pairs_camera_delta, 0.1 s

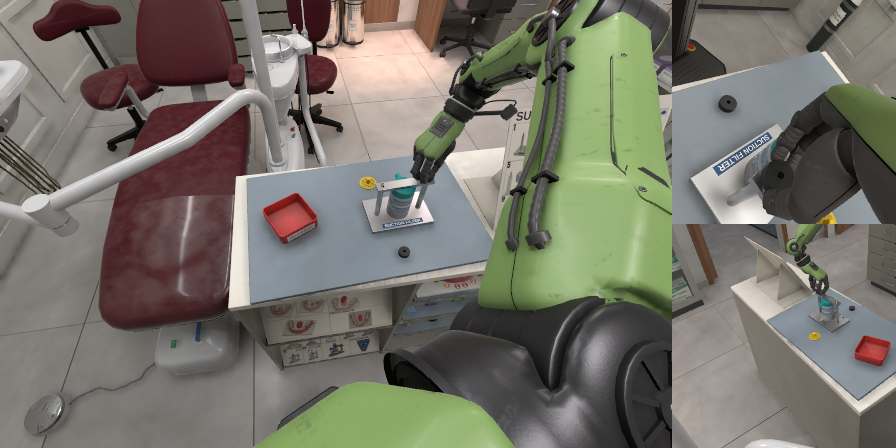R 222 -121 705, 4 54 84, -80 52 -30, 23, tips 15 27 124, 24 66 125, 7 64 125, -10 42 56. Base. Camera 652, 0 -59 -81

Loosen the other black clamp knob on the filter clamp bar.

position x=+0 y=-2 z=-3 rotation rx=-3.0 ry=+10.5 rz=+10.3 grip=+7 thumb thumb_x=+0 thumb_y=-4 thumb_z=+0 index index_x=+0 index_y=+3 index_z=+0 middle middle_x=+0 middle_y=+4 middle_z=+0 ring ring_x=+0 ring_y=+0 ring_z=+0
